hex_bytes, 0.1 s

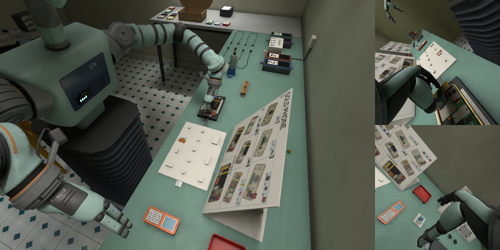R -164 361 100, 0 100 0, 93 0 -38, 81, tips 13 -10 103, 18 89 104, 3 90 105. L 83 588 638, 0 100 0, 33 0 94, 2, tips 15 -27 91, 16 -47 93, 6 -37 55. Base. Camera 629, -2 74 68, 100 2 0

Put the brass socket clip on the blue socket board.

8008008008008008000008008008008008008008008008007E09408008087FE81AFFF800800800800800800800800800800800800
